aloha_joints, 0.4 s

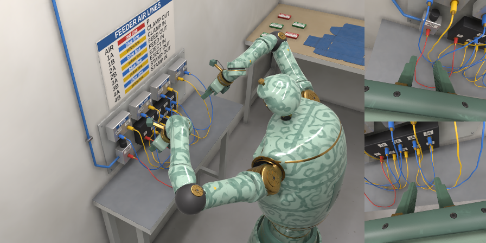R joints 140 39 -100 124 -124 93 -123, 505 -119 275, 61 7 -79, 5 -100 -5, 34. L joints 148 61 -114 123 -117 82 -139, 533 254 264, 61 -9 -79, -1 -99 10, 33. Torso joints 230. Base. Camera -121 1106 1311, 40 -64 -66, -86 -51 -3
[2.580, 1.068, -1.986, 2.146, -2.050, 1.424, -2.428, 0.30, 2.449, 0.681, -1.740, 2.167, -2.156, 1.622, -2.143, 0.31, 0.230, 0.000, 0.000, 0.000]

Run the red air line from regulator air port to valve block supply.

[2.682, 1.211, -1.924, 2.258, -2.033, 1.568, -2.620, 0.33, 2.562, 1.026, -1.771, 2.299, -2.089, 1.650, -2.439, 0.34, 0.230, 0.000, 0.000, 0.000]
